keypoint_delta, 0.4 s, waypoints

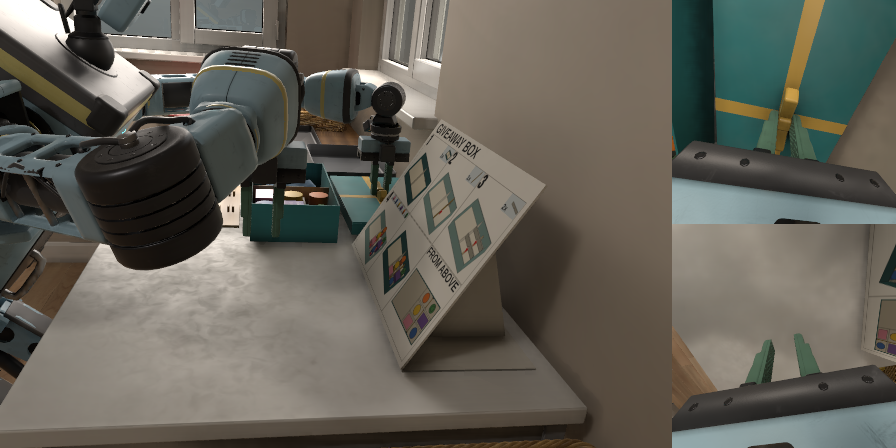R -84 293 747, -1 100 1, 99 1 14, 29. L 129 383 1261, 0 100 0, 99 0 15, 17. Base. Camera 444, 3 35 94, 100 -7 0

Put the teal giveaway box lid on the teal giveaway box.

R500500500500500500500500500 L487431497493500499508500501 B500500500
